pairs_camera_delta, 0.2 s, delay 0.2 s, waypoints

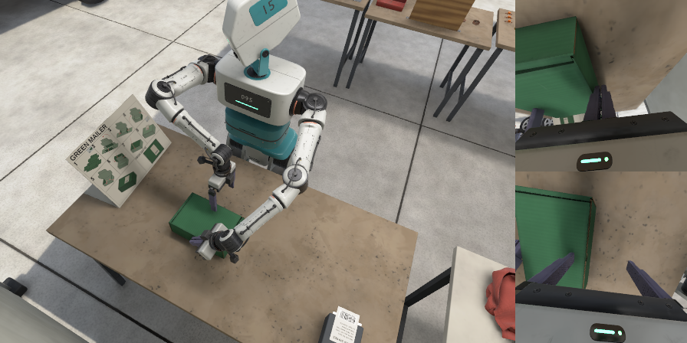R -146 104 1323, -7 64 77, 46 -66 59, 128. L -247 272 1227, -62 17 76, -48 69 -55, 4. Base. Camera 1220, 4 -60 -80

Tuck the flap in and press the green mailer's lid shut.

R: position x=+0 y=+5 z=+7 rotation rx=-0.3 ry=+0.1 rz=+0.1 | L: position x=+1 y=+3 z=+2 rotation rx=-0.1 ry=+0.2 rz=+0.0 grip=+3 | base forward=+0 left=+0 turn_left=+0.0
